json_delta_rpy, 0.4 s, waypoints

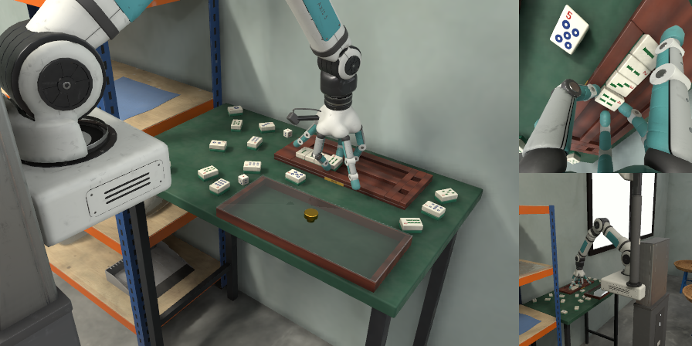R 649 -81 36, 12 1 -99, 96 -24 11, 39, tips 0 -26 147, 106 -34 135, 17 24 147, -16 21 146, -105 -34 136. Base. Camera -209 -632 612, 63 58 -52, 68 -73 1

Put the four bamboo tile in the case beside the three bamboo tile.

{"arm": {"position": {"x": 2.9, "y": 2.7, "z": -4.0}, "rotation": {"roll": -0.3, "pitch": 5.9, "yaw": 0.0}, "thumb": {"thumb_x": 0.0, "thumb_y": -1.1, "thumb_z": 0.1}, "index": {"index_x": 1.0, "index_y": 0.0, "index_z": -0.5}, "middle": {"middle_x": 0.5, "middle_y": 0.5, "middle_z": 0.0}, "ring": {"ring_x": 0.2, "ring_y": 0.8, "ring_z": 0.1}, "little": {"little_x": -0.2, "little_y": 0.0, "little_z": -0.6}}, "base": {"forward": 0.1, "left": 0.2, "turn_left": 0.0}}
